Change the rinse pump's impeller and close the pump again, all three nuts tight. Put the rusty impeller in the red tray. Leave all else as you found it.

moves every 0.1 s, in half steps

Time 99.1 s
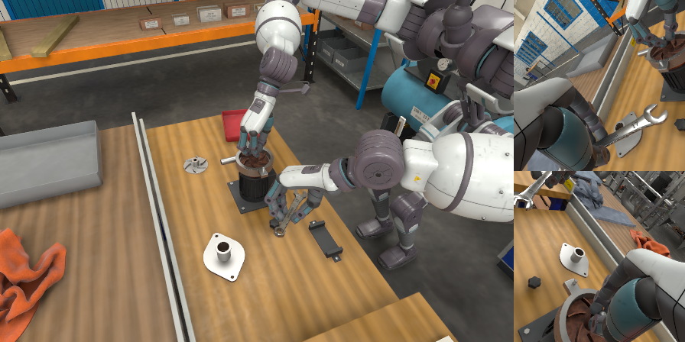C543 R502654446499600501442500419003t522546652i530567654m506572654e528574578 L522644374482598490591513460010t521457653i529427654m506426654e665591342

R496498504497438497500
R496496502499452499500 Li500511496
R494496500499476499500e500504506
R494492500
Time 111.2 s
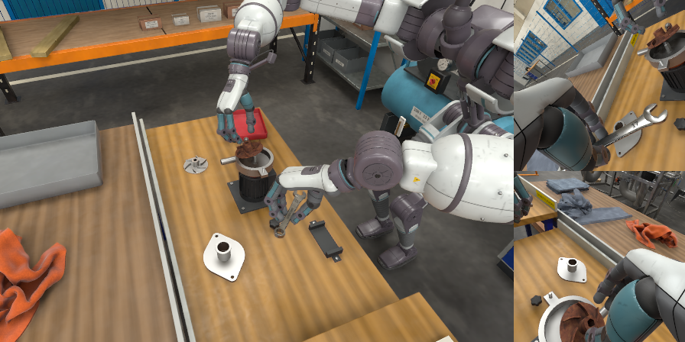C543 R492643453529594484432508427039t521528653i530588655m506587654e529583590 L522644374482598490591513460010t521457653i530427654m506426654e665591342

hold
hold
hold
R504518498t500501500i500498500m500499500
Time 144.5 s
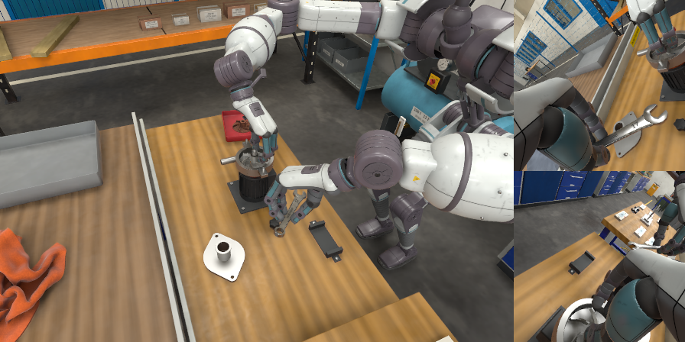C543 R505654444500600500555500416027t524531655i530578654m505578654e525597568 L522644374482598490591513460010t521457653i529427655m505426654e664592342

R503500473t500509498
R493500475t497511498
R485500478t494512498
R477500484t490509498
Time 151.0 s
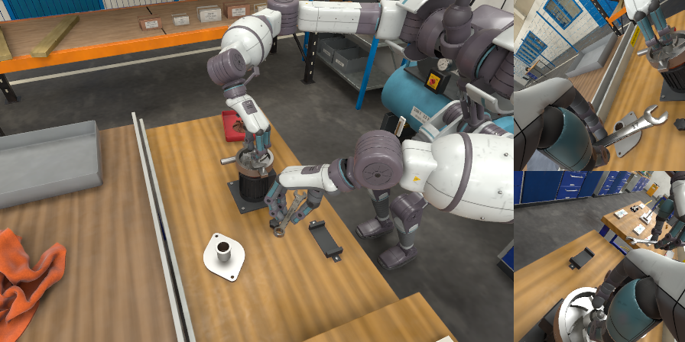C543 R500655448500600500555500416018t522539653i530577654m505577654e525598570 L522644374482598490591513460010t521457653i529427654m506426654e665591342

R500500500t500505500i500496500m500495500
Rt500504500i500496500m500495500
Rt500504500i500496500m501500500
R500500500500506500500t500502500i500496500e500492506
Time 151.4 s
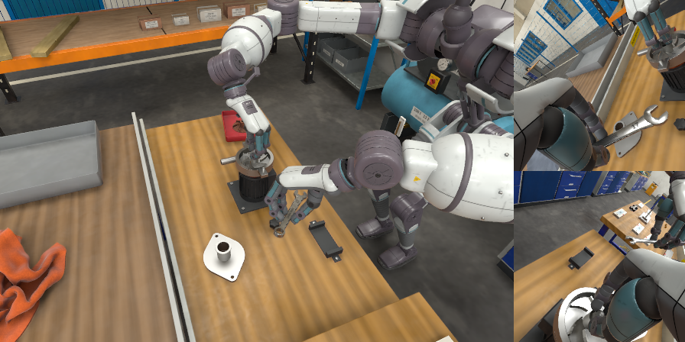C543 R500655448500600499554500416009t522544654i530573655m505573655e525598570 L522644374482598490591513460010t521457653i529427654m506426654e665591342

R500500500501534501500t500505498i500498499m500497498e503476527
R501500501501566501500t501509497i500496498m500495498
R501498501499578501500t501512496i499494497m500494498e510450555
R503498500497572500500t501512496i499493497
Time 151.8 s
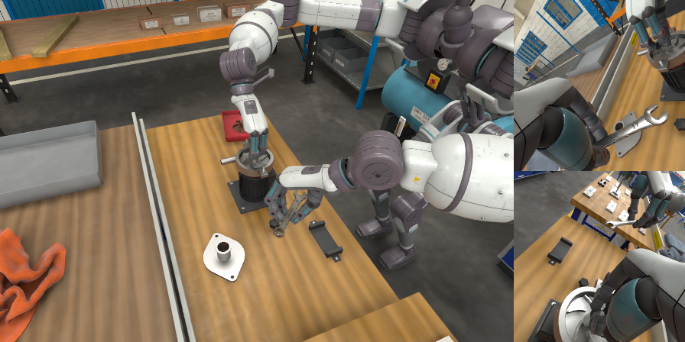C543 R500655447500600501519501402007t521546653i530572654m506574655e526591578 L522644374482598490591513460010t521457653i529427654m506426654e665591342

R501498499499568501500t501513496i499492497m501493497e511434529 Lt503484495
R500498500499564501500t502513496
R500498500499562501500t502512496
R500498500499560501500i500493498
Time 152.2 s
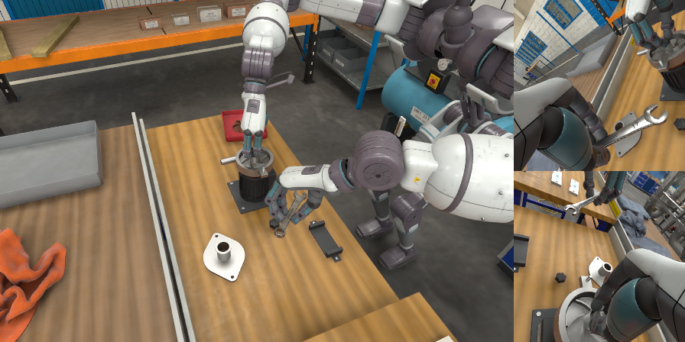C543 R501655447501600500473500404007t521545653i530572654m506574655e528579581 L522644374482598490591513460010t521457653i529427655m506426654e665591342

R501498499500562503500t502513496i500492498m500492497
R500498497500564503500
R500498497500568503500t502511497i499494498
R499498499501574501500t502510497i499495498m500493497
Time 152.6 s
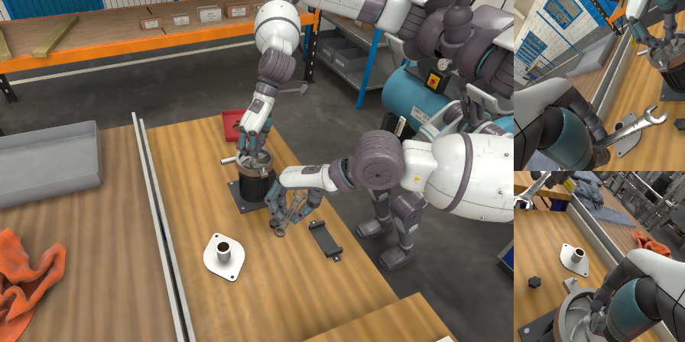C543 R501655447500600500433500426006t521545653i530571654m506573655e529573578 L522644374482598490591513460010t521457653i529427655m506426654e665591342

R500498497501584501500t502510497m501495498e496484442
R498498496501592501500t502512496i499494497m501494497e496484418
R498498496500598503500t502511496i499495498m501494497e498484404
R497500497500600503500t504510497i499497499e500488401
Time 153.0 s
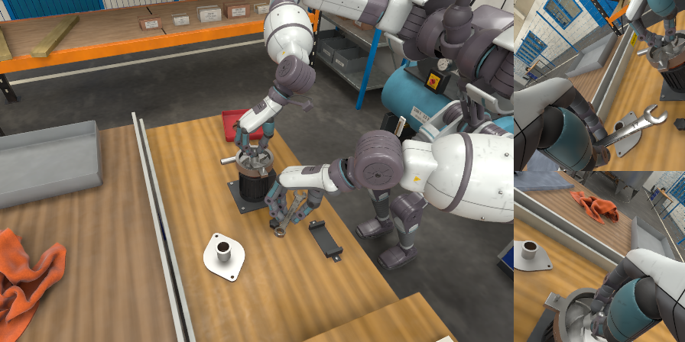C543 R501655446500600499402500481007t518544653i530570653m506573655e528571563 L522644374482598490591513460010t521457653i529427655m506426654e665591342

R496498499501598501500t507513496i499496499
R497500497503598500500t508516496i500495499e506504395
R496500496503600500500t508516495i500494498m500498499
R497500497503582500500t506516495i500494498e508514416
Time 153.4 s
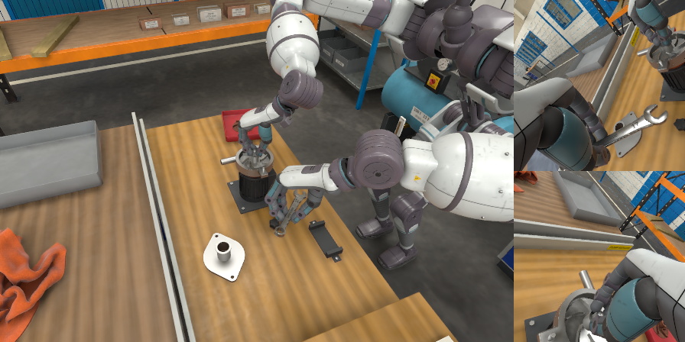C543 R500655446500600499414501550004t521545653i530570654m506569653e529572543 L522644374482598490591513460010t521457653i529427655m506426654e665591342

R497502500503544500500m500497499
hold
hold
hold
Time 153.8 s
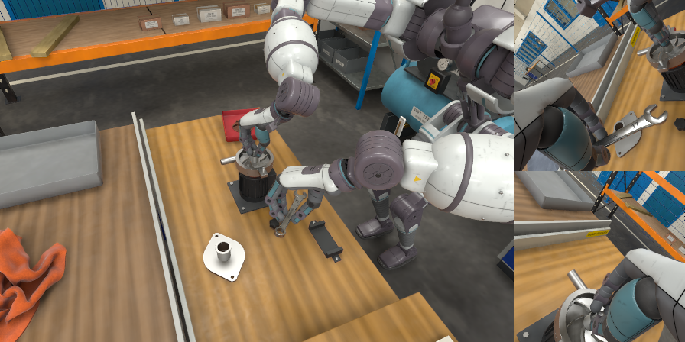C543 R500655446500600500425500566004t520545653i530569654m506571654e529573537 L522644374482598490591513460010t521457653i529427655m506426654e665591342

R499502501500496500500t503508498i499497499m500497499
R499502501500494500500t500501500i500499500m500499500
R497502503501494499500t500499500i500501500m500501500
R497502503500490497500
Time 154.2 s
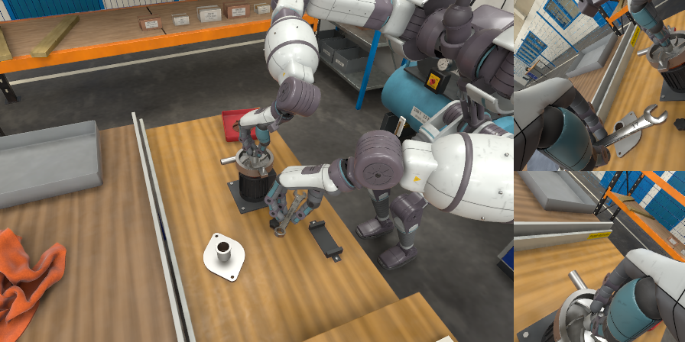C543 R500655446499600500423499564006t519544653i530570654m506571654e529573538 L522644374482598490591513460010t521457653i529427655m506426654e665591342

R500502503500460497500t501500500i500502500m500502500
R501502501500428497500i500502500m500502500e494486567
R503502503500408497500t501497499i500505500m500505500
R504502504500404497500t501496499i500505500m500505500e495490598
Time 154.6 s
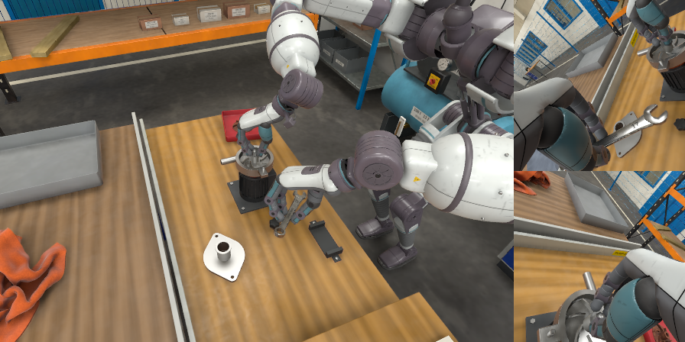C543 R500655446500600501403500525011t520541653i530572654m506574654e528571549 L522644374482598490591513460010t521457653i529427655m506426654e665591342

R503502503499404499500t501495500i500505501m500505501
R503500503497402497500t501496500e500506608
R503502503498402496500t501499501
R502498504498404496500i500501500e506508586
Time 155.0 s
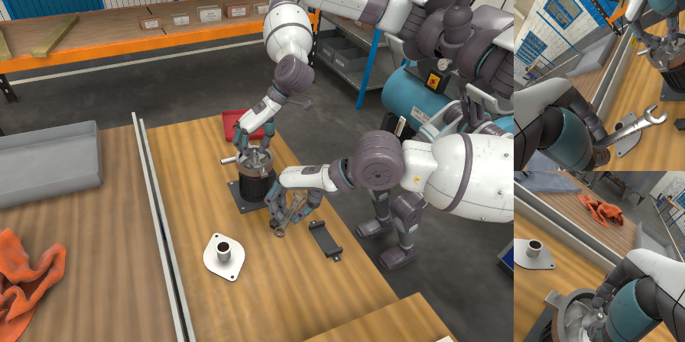C543 R501655446499600502409500458021t521536653i530577654m506578655e528571568 L522644374482598490591513460010t521457653i529427655m506426654e665591342

R502500504497414497500e508500563
R500498503497424497500t500501500
R501498501498430496500
R500500500498434496500e499526526
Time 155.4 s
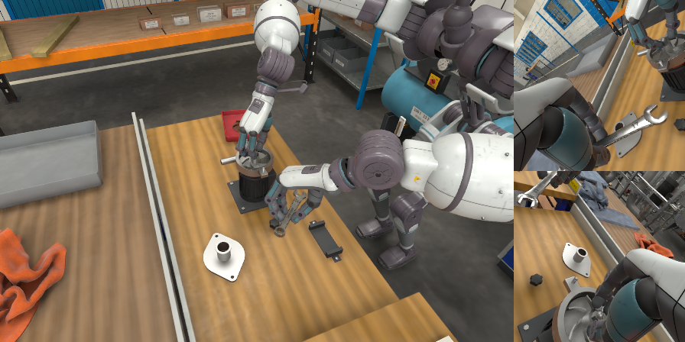C543 R501655447499600502446501416020t521537653i530578654m506578655e529572578 L522644374482598490591513460010t521457653i529427655m506426654e665591342

R497500500497438497500
R499500499497438497500e491560516
R500498500497438497500e488594511
R499500501497436497500e487618499
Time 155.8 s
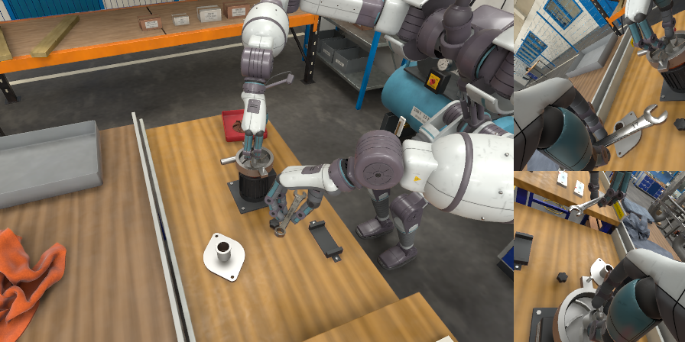C543 R501655447499600501482501402020t521537653i530578654m506578655e527584581 L522644374482598490591513460010t521457653i529427655m506426654e665591342

R497500500500432497500e491622484
R497500500500422497500e492620455
R499502499500414497500
R497502500500408497500
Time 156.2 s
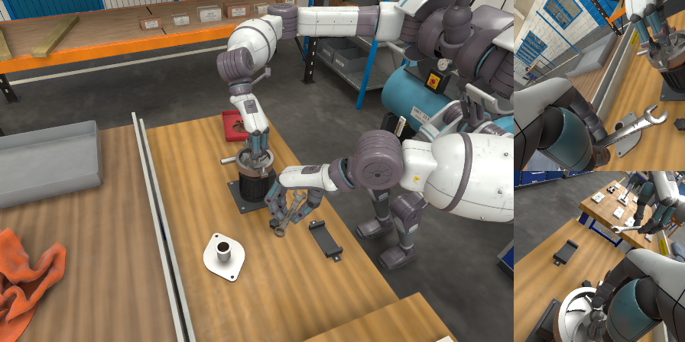C543 R500655448499600500541500409020t521537653i530578654m506578655e525607573 L522644374482598490591513460010t521457653i529427655m506426654e665592342

R499498499500412497500t500502500i499499500m500498500
R501500499501444499500t500506500i499496500m500494500
Ri500496500
Rt500505500i500496500m500494500
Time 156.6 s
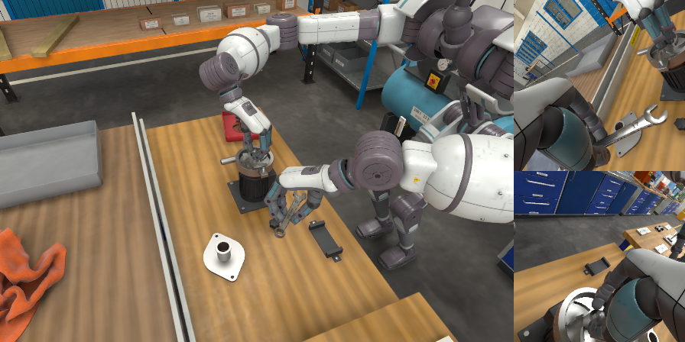C543 R500655448500600500574500433014t521541653i529576654m506575655e525610561 L522644374482598490591513460010t521457653i529427655m506426654e665591342

R499498501500500500500t500505500i500496500m500494500
Rt500500499i500495500m500499499
R500500500500506500500t500504498i500498499m500497498
R500500500500540500500t501509497i500495498m501496497
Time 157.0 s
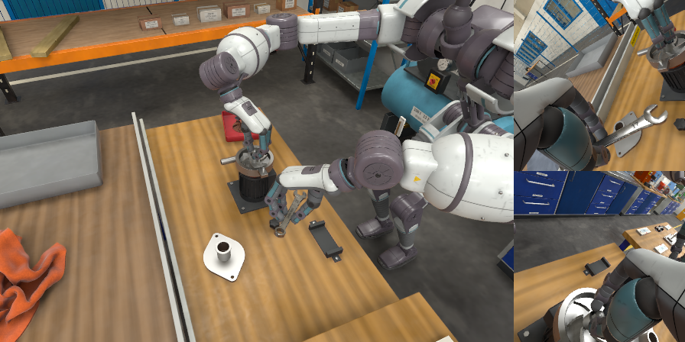C543 R500655448500600500574500432010t521542653i530573655m505572655e525610561 L522644374482598490591513460010t521457653i529427655m506426654e665591342

R500500500500574500500t501512496i500495497e504490576
R501498501499588501500t501512497i500494498
R504498501497586503500t502514496i499493498m500494498e507458579
R504498498496560502500t504514496i499492497m500492497
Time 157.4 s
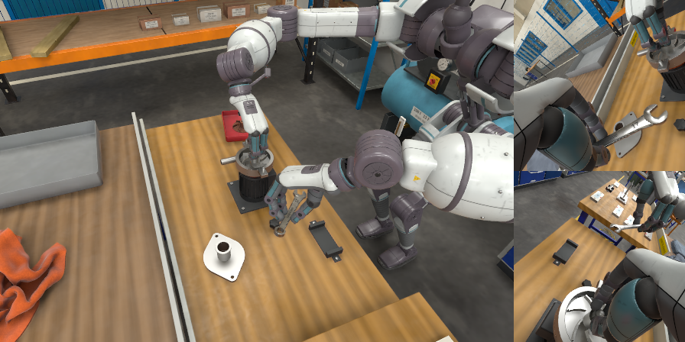C543 R500655448500600501526501403007t520545653i530572654m506573655e526605577 L522644374482598490591513460010t521457653i529427655m506426654e665591342

R501498499497526500500
hold
Rt503511497i500495499
R501498499500502500500t503513496e500490503
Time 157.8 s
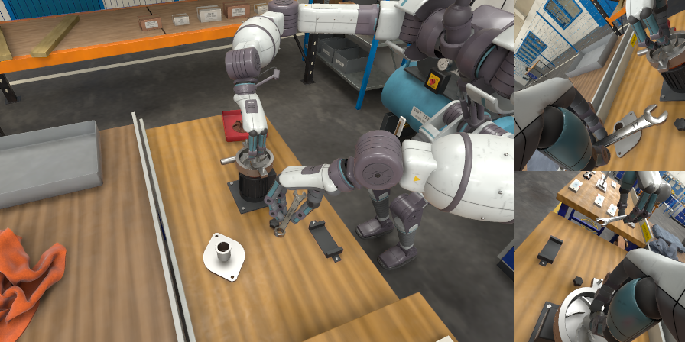C543 R501655448500600500514500401006t521545653i530571653m505573655e526603580 L522644374482598490591513460010t521457653i529427655m506426654e665591342

R501498499500520500500i499494498e500466508
R501500499500546500500t503511497i499496498m501494497
R501500499499564501500t503509497i499498499e506448524 Lt501484495i501513495m500505498
R501500499499568501500t505509497e504466514
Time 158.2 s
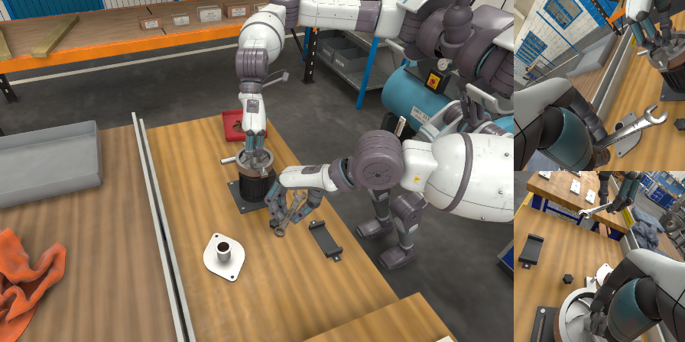C543 R501655447500600500487500401007t519545653i530570653m506574656e527595583 L522644374482598490591513460010t521457653i529427654m506426654e665591342

R500498497499568501500e502500507
R497498497500562500500e498536496 Li499511496
R497498497499540501500
Rt502512497i500496499
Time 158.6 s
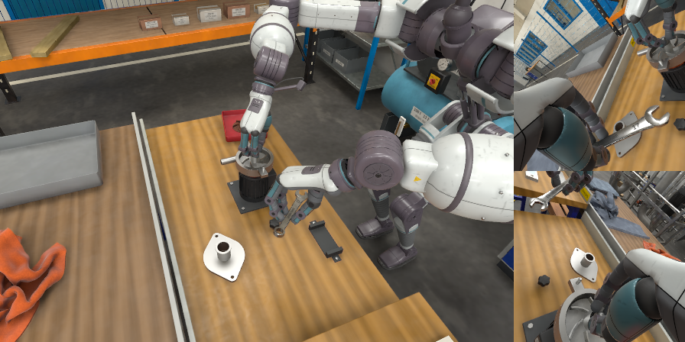C543 R501655447500600499448500414005t524545653i530570654m506571654e527599583 L522644374482598490591513460010t521457653i530428654m506426654e665591342

R497500500501504501500t500513496i500495498m500497499
Rt500514496i500494498m500496499
hold
R497502500500504500500e500512500
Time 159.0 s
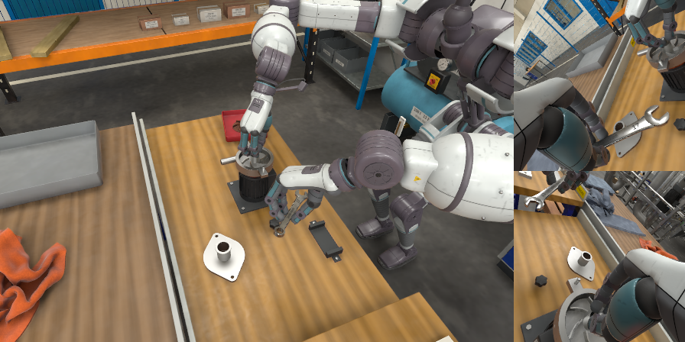C543 R501655447500600500447500415004t524546653i530570653m506571655e527598583 L522644374482598490591513460010t521457653i530428654m506426654e665591342

R499502499500536500500t499514496m500496498e498544485
R499502499500570500500e495562463
R498502496500590500500
R497502495501592501500
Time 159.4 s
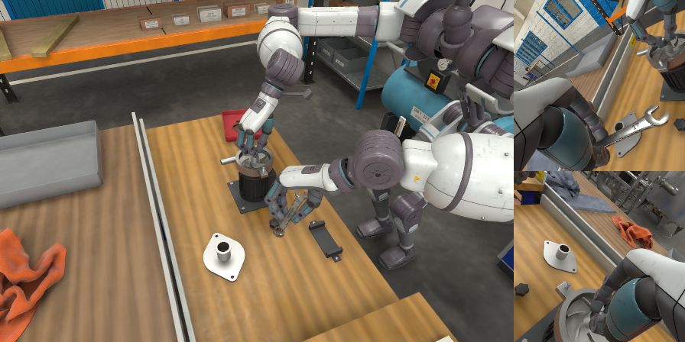C543 R501655447501600500417500444003t521546653i530569653m505571654e526607577 L522644374482598490591513460010t521457653i530428654m506426654e665592342

R497502497500562503500
Rt505514495i499497499m501495498
R497502500501504501500
hold
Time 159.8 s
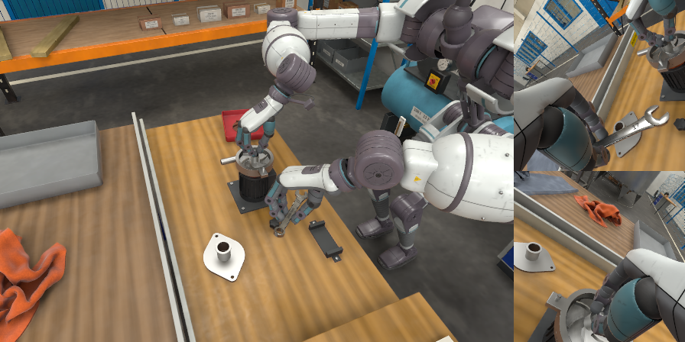C543 R501655446500600499405499469003t518546653i530568653m506571655e525608570 L522644374482598490591513460010t521457653i530428654m506426654e665592342

Rt505511496i500499499m500496498
R497502500503490500500t502504499i500499500m500498499 Lt503483495
R496502502501480499500t500500501i500501500m500501500
R499502501501482499500t500500501
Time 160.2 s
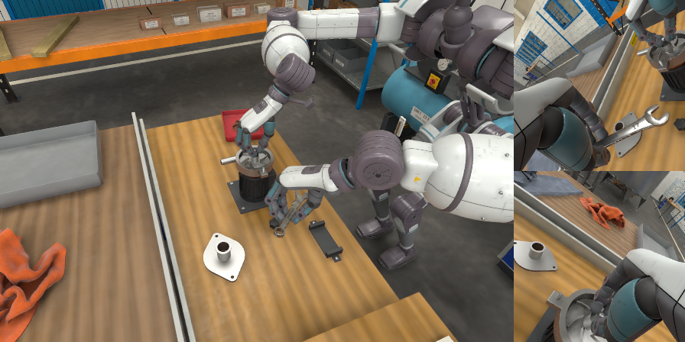C543 R501655446499600500407499463005t518544653i530567653m506571654e525608572 L522644374482598490591513460010t521457653i530428654m506426654e665592342

R499502501t500501500i500502500m500502500
Rt500500499i500502500m500502500
Rt500498499i500504500m500503500
Rt501494499i500509501m500506500
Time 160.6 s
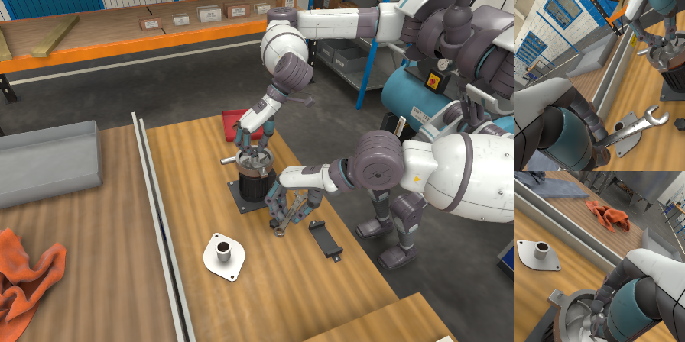C543 R501655446500600500409500459009t518542653i530570653m506574655e525608572 L522644374482598490591513460010t521457653i530428654m506426654e665592342

Rt503490499i500514501m500508500
Rt503493500i500511502m500506500
Ri500505501
Rt501500501i500499501
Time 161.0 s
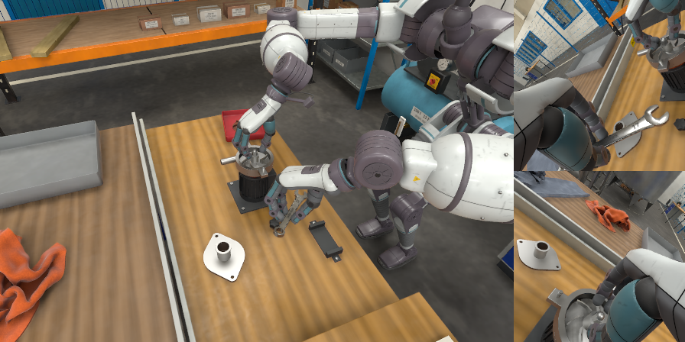C543 R501655446500600500409500459028t521534653i530583654m506581655e525608572 L522644374482598490591513460010t521457653i530428654m506426654e665592342

R500486500e500488500
R500472500e499478501
R500474500
hold
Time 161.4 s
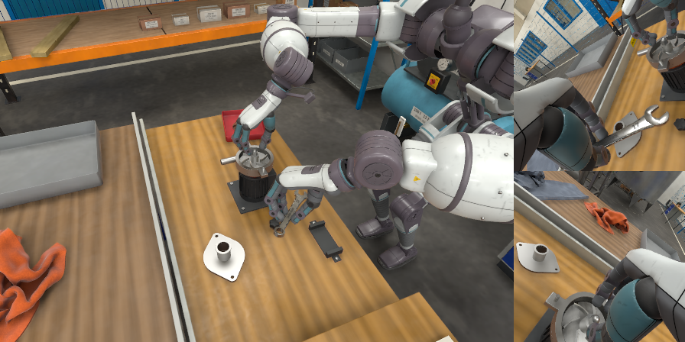C543 R501651446500600500409500459026t521534653i530581655m506581655e525605572 L522644374482598490591513460010t521457653i530428654m506426654e665592342

hold
hold
R501514499
R503528500
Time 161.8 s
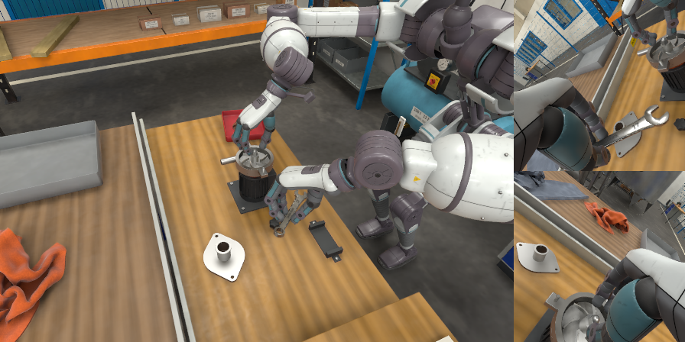C543 R501652446500600500409500459026t521534653i530581655m506581655e525606572 L522644374482598490591513460010t521457653i530428654m506426654e665591342

R503526500
R500514500500494500500t500502500i500498500m500498500
R501504501500462500500t500503500m500499500
R502502504500426500500t501508498i500495498m500498499e509500556
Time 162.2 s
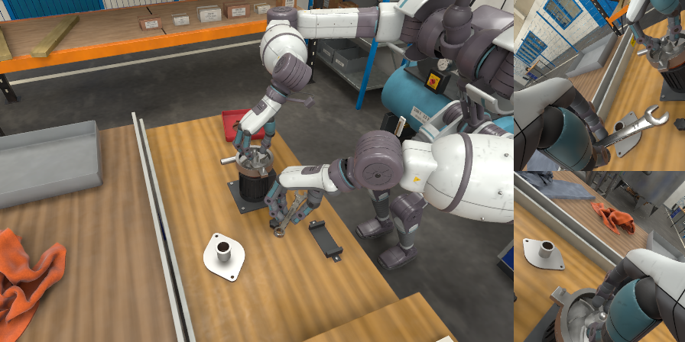C543 R501656446500600501414500450024t521536653i530580655m506580655e526608575 L522644374482598490591513460010t521457653i530428654m506426654e665591342

R500500506499414499500t500501500i500499500m500499500e509484556
R497498506499416499500t500505499i500496499m500498499
R497498503500420497500t500508498i500494499m500496499
R499500501500422497500t500498500i500501500m500499500e502508510
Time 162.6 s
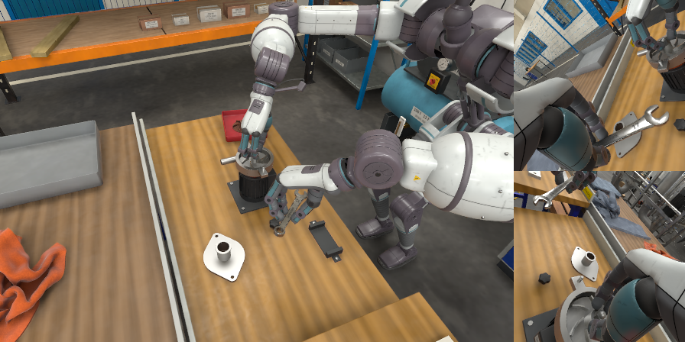C543 R501655447499600501458501409014t522542652i530575654m506578654e527606583 L522644374482598490591513460010t521457653i530428654m506426654e665591342

R497500503498430496500t500497501i500502501
R496498502497458497500t499495501i500499501m500498501
Ri500497501m500496501
Ri500495500
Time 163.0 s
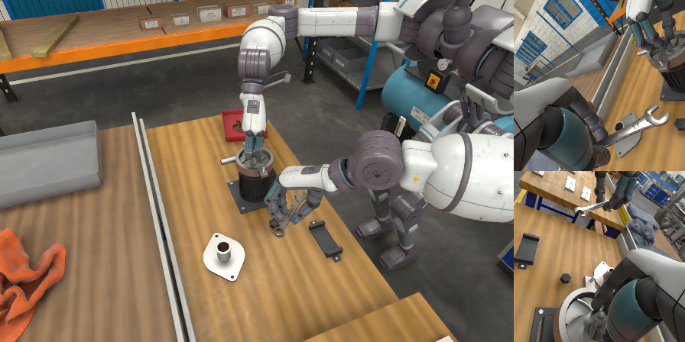C543 R501655447500600500489500401016t521538653i530574655m506576655e527608583 L522644374482598490591513460010t521457653i530428654m506426654e665592342

Rt500499500i500495500m500495500
Ri500494500m500494500
Ri500499499m500499499
Rt501504499i500497498m500499498
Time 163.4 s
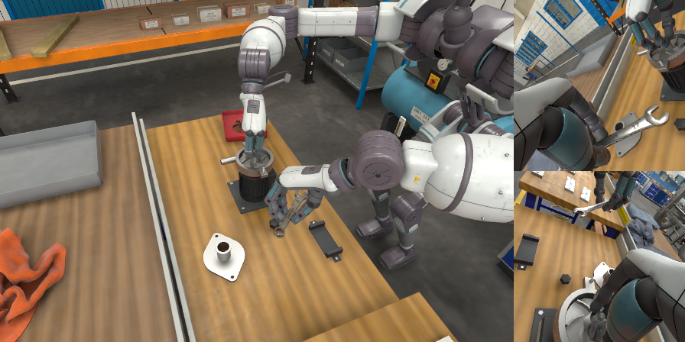C543 R501655447500600500489500401013t521537653i530570655m506572655e527608582 L522644374482598490591513460010t521457653i530428654m506426654e665591342

R500500503500506500500t501509498i499495498m500498498
R501500501500530500500t501514496i499491497m500495498
R501500501501556501500t501512497e502494510
R503500500501572501500i500491497m501494498
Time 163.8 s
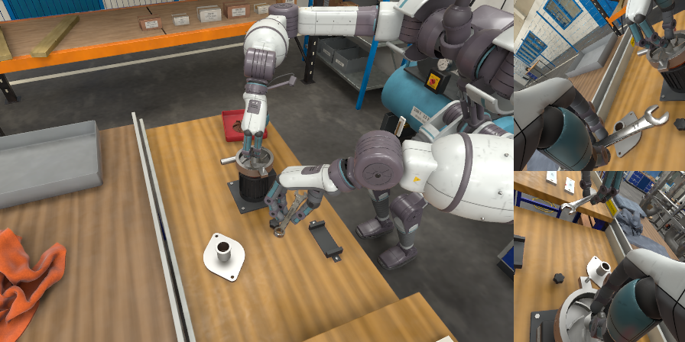C543 R501655447500600500475500403008t521543652i530569654m505573655e527608583 L522644374482598490591513460010t521457653i530428654m506426654e665591342

R501500499499578501500m501493497
R499500499499582501500
R499500501501588501500t501509497m500493497e490488454
R500500500501596501500
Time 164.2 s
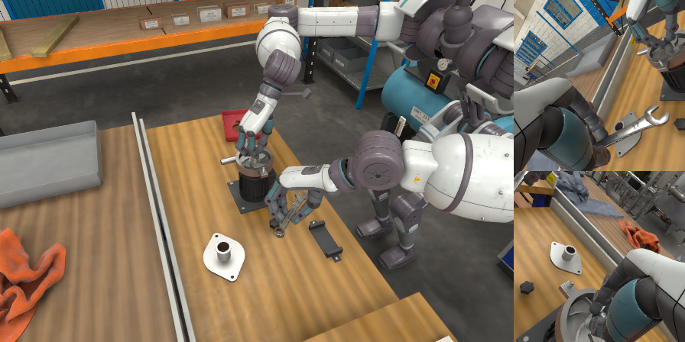C543 R501656446501600499427500432006t521545652i530567654m506574655e526607578 L522644374482598490591513460010t521457653i530428654m506426654e665591342

R497500500501600501500e490492416
R496500502503602503500t502510497i499493497m501491496
R497500503503602503500i499494498m501490496e496498394
R500502503501602501500t499507498m501490496e498462391
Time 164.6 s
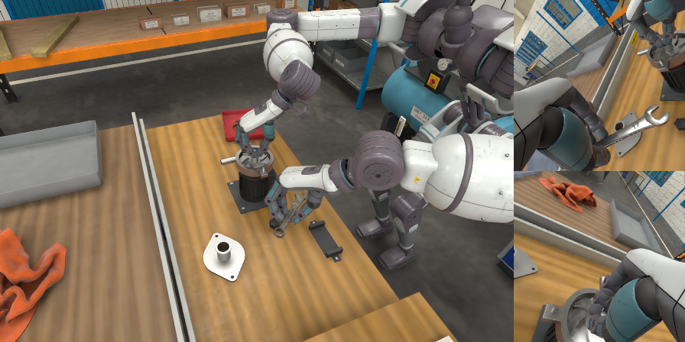C543 R501656446501600499400501505001t523547651i530562652m505575656e525607560 L522644374482598490591513460010t521457653i530428654m506426654e665591342

R499502501504602501500t500507498e503414392
R499502504504598501500t501508498e510394396
R500500506504568501500m501489496e512424427
R500500506503532500500
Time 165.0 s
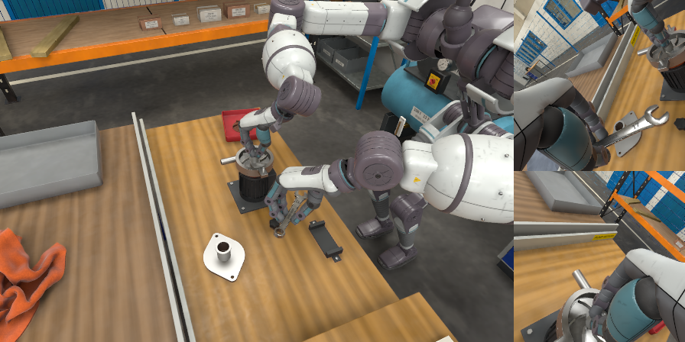C543 R500656445500600499422500563000t521547651i530558651m505576656e526590541 L522644374482598490591513460010t521457653i530428654m506426654e665591342

R502502507t502509497i499500500
Rt502510497
Rt502509498i500501501m501490497
R505502507501490499500t501504499i500501500m500496499e500478508
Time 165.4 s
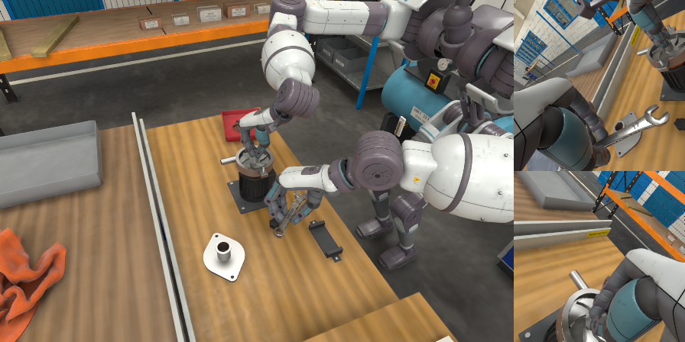C543 R500656445500600500425500566001t520545652i529558651m505576657e526589540 L522644374482598490591513460010t521457653i530428654m506426654e665591342

R505502507500480500500t501500500m500501500e501462517
R505502507500482500500e501468517
Rt501500500i500501500m500502500e500486508
Rt501500500i500502500m500502500
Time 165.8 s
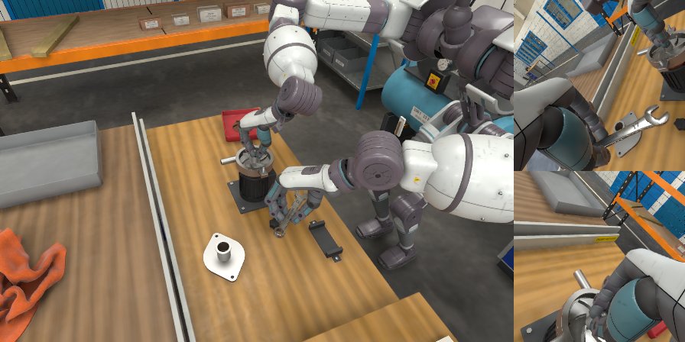C543 R500656445500600500418499557003t520544652i530559650m505577657e527583541 L522644374482598490591513460010t521457653i530428654m506426654e665591342

R502502507t501498500i500503501m500503500
Rt501494500i500511502m500505499
Rt501491501i500522504m501505499
Rt501493501i500528504m501503499
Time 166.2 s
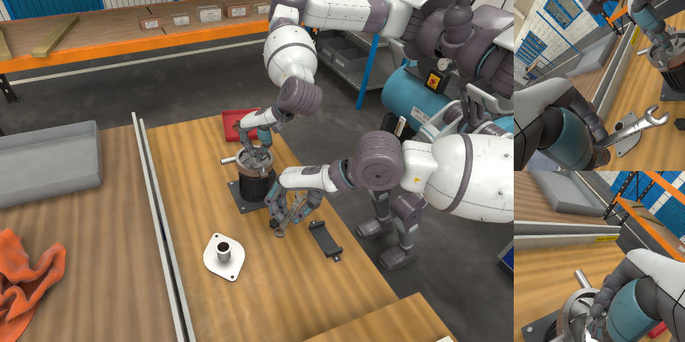C543 R501656445500600500418500557012t520539652i530561649m505582656e527583541 L522644374482598490591513460010t521457653i530428654m506426654e665591342

Ri500531505m501500499
Ri500516502m500499499
Ri500499501
R501494499i500492500e501490499
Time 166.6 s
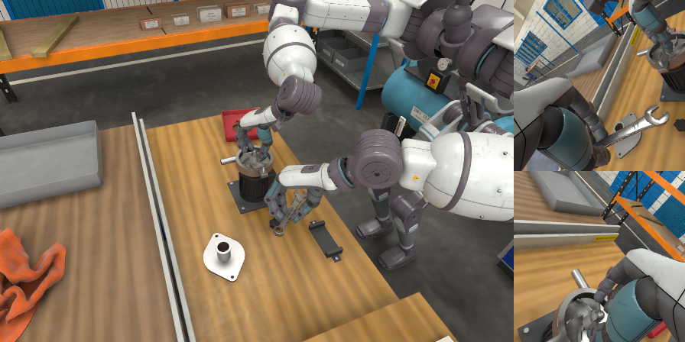C543 R500656446500600500418500558030t521535653i530589655m506582655e527583542 L522644375482598490591513460010t521457653i530428654m506426654e664591342

R501480499i500492500e505464494
R500472500e508454494
R500480500e505470497
Re503488497
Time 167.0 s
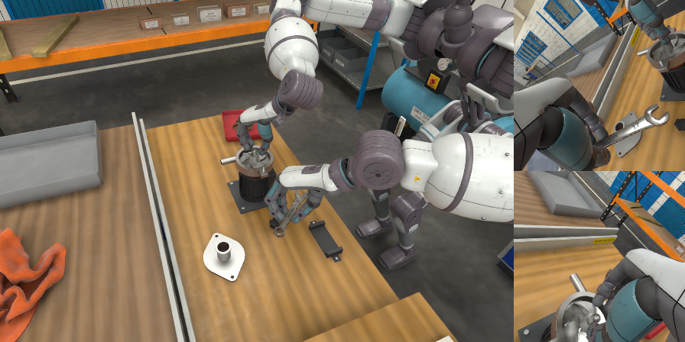C543 R501652446500600500418500558026t521535653i530581655m506582655e528576541 L522643374482598490591513460010t521457653i530428654m506426654e665591342

R500502500
hold
R500488500e503486500 L493498507t504482495
R500466503e510456498 L478502531503502497500
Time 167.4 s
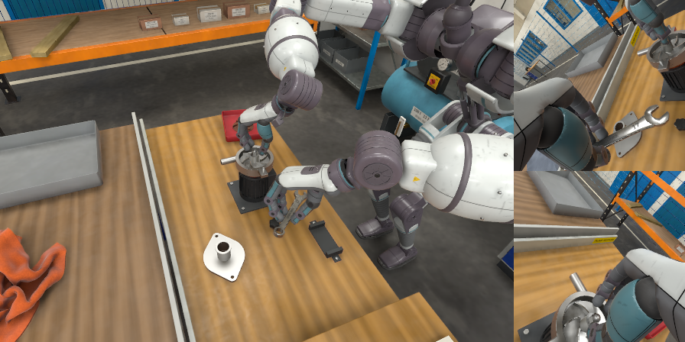C543 R501651446500600500418500558026t521535653i530581655m506582655e528575541 L521644374482598490591513460010t521457653i530428654m506426654e664591342

R498452517500494503500e511442518 L458506556505504494500
R491458549503480508500e506450556 L438508578505504491500
R486474581505466512500e501464600 L427510590505504491500
R483488606507456517500e499488633 L422512599505506491500
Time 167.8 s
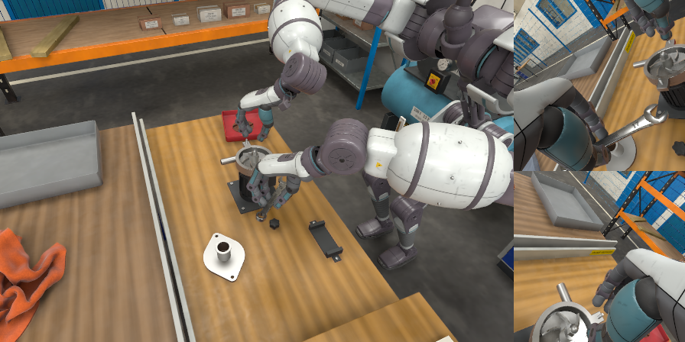C543 R499643455494600502412494546026t521535653i530581655m506582655e529565552 L510646389487599495590509458010t522457654i530427654m506426654e647590346

R485492616508450518500 L424510599505506491500
R485494618507450519500 L426510597508506491500e395502545
R484494617507450519500e530498670 L428510592507506493500e402500549
R484496620507450519500e543506676 L436512580505504494500e412504547
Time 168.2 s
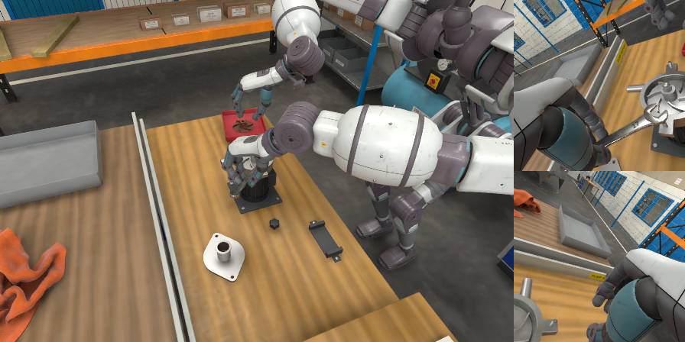C543 R495642476480598503403480516026t521535653i530581655m506582655e532564586 L496648407493600499589506454010t522457654i530427654m506426654e625590355

R484494617507450519500e558518678 L449516562504504496500e436508542
R485496616508452518500e569532678 L475532534503502497500e464516522
R485496610507454517500e583542671 L492534512t502483494e488518508
R484496607507456517500e595552664 L501522499e499510501
